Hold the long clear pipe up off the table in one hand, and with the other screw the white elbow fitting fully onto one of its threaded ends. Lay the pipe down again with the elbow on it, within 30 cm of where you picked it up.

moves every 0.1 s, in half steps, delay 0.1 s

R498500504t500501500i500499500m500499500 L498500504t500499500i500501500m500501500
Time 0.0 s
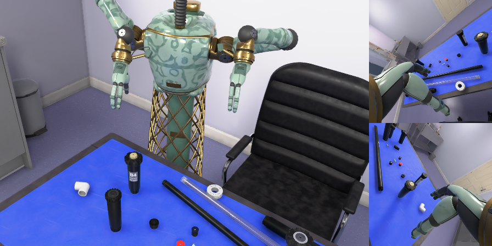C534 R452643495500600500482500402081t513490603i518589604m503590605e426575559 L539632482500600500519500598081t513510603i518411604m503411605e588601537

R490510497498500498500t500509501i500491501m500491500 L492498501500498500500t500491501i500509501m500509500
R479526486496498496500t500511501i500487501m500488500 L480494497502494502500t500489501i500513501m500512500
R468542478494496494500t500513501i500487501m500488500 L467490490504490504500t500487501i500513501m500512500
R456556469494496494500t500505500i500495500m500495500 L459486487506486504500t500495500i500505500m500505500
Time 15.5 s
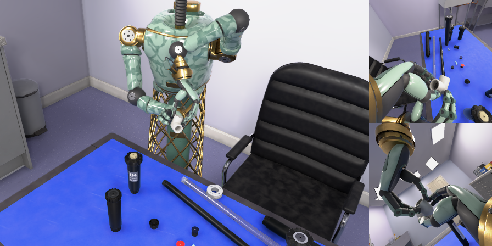C534 R497650473530481406411458480037t512515604i518565606m504564605e458670547 L499645474460584463410471531020t513479604i519445606m504448605e541583522

Rt500504500i500494500m500495500
Rt500504500i500494500m500495500
Rt500504500i500494500m500498500
Rt500504500i500494500m500501500
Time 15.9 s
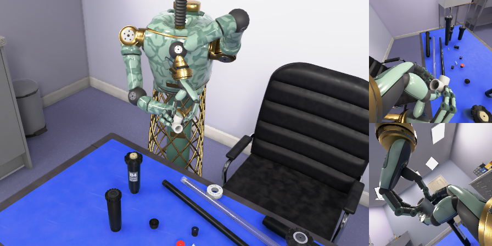C534 R497649472530481406411458480027t513519604i518558606m504559605e459669546 L499645475460584463410471531020t513479604i519445606m504448605e541583522

Rt500504500i500499500
Rt500504500
Rt500503499i499494498m500498499
Rt501507498i499489497m500496499
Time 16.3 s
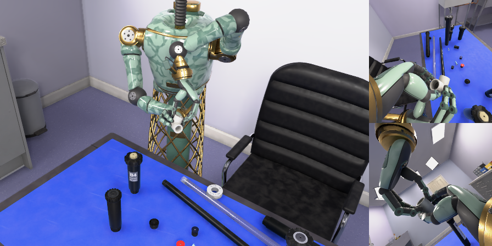C534 R497649472530481406411458480024t513522605i518558606m503560605e459669546 L499645474460584463410471531020t513479604i519445606m504448605e541583522

Rt501512496i499486496m500494498
Rm500496499
hold
hold
L500498504t502491498i499508498m500501500
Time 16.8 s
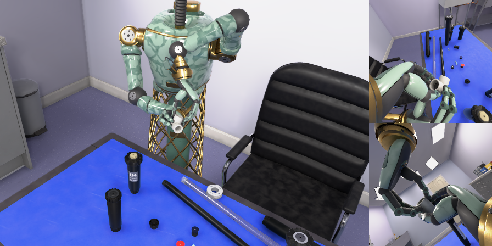C534 R497649472530481406411458480021t513523604i518556606m503557605e459669546 L499645475460584463410471531020t513479604i519445606m504448605e541583522

L500496504t500498500i500501500m500501500
Lt500501500i500499500m500499500
Lt500503500i500498500m500497500
Lt500504500i500497500m500496500
L500496504t500506500i500493499m500492500
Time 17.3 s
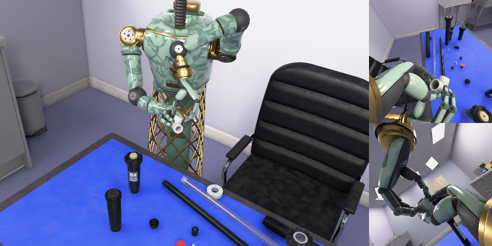C534 R497649472530481406411458480021t513522604i518556605m503557605e459669546 L499644475460584463410471531024t513481605i519442606m504447605e541582522

L505486508t500512500i500487499m500483500
L515474515500502498500i499487499m500484500
Rt502513497i500490497 L539470517499508492500
L559476512499518484500i499497500
